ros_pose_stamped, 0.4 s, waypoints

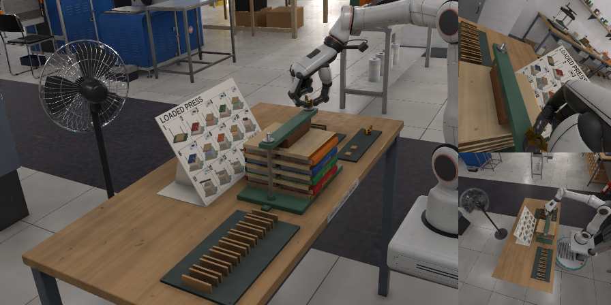R 539 -98 213, 6 3 -100, 65 76 7, 8, tips 24 44 154, 26 82 157, 9 64 89, -14 61 79, -31 60 72. Base. Camera -132 1271 762, 53 -74 -41, -83 -56 -8
pose: {position: {x: 0.5392, y: -0.0976, z: 0.2126}, orientation: {x: 0.345, y: 0.938, z: 0.027, w: 0.023}}
gripper: {position: 0.0080}
thumb: {thumb_x: 0.0236, thumb_y: 0.0438, thumb_z: 0.1544}
index: {index_x: 0.0258, index_y: 0.0824, index_z: 0.1568}
middle: {middle_x: 0.0091, middle_y: 0.0639, middle_z: 0.0890}
ring: {ring_x: -0.0143, ring_y: 0.0612, ring_z: 0.0794}
little: {little_x: -0.0312, little_y: 0.0599, little_z: 0.0721}
base: {forward: 0.0000, left: 0.0000, turn_left: 0.000}

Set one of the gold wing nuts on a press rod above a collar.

pose: {position: {x: 0.5391, y: -0.0982, z: 0.2131}, orientation: {x: 0.445, y: 0.894, z: 0.025, w: 0.030}}
gripper: {position: 0.0000}
thumb: {thumb_x: 0.0254, thumb_y: 0.0528, thumb_z: 0.1513}
index: {index_x: 0.0274, index_y: 0.0726, index_z: 0.1519}
middle: {middle_x: 0.0092, middle_y: 0.0639, middle_z: 0.0891}
ring: {ring_x: -0.0146, ring_y: 0.0616, ring_z: 0.0792}
little: {little_x: -0.0302, little_y: 0.0591, little_z: 0.0728}
base: {forward: 0.0000, left: -0.0001, turn_left: 0.000}
